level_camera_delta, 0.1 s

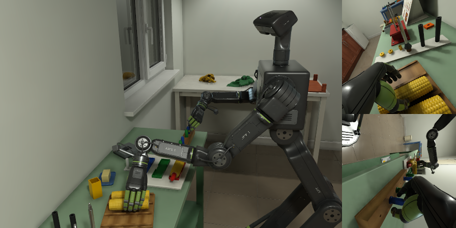R 84 683 1644, -67 74 -5, 7 -1 -100, 17, tips 15 24 125, 15 69 126, 6 44 74, -10 40 66, -22 39 59. L -183 692 969, -24 97 0, -1 0 100, 56, tips 16 -10 125, 21 -81 126, 4 -82 125, -13 -82 122, -27 -84 109. Base. Camera 743, -1 34 94, 100 3 0

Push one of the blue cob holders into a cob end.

R499504500t500500500i500500500m500499500r500500500l500500499 L501511503500500500498t500498500i500500500m500500500r500500500 B500500500
